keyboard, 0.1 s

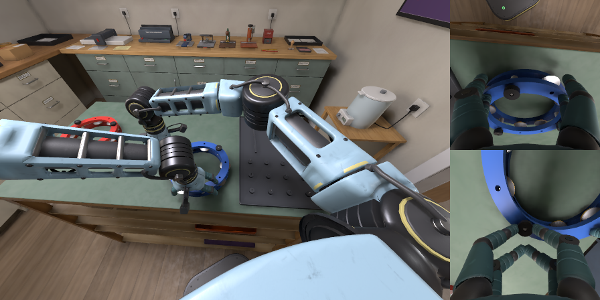R -211 439 352, 0 100 0, 34 0 -94, 17, tips 19 -16 131, 19 17 131, -19 5 127, -19 -5 127. L -96 447 228, -1 98 22, -100 0 -1, 112, tips 19 66 131, 19 -66 131, -19 -66 131, -19 66 131. Base. Head -26 49. Camera 494, 0 76 65, 100 0 0

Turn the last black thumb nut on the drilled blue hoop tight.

R> w2 e5 x15
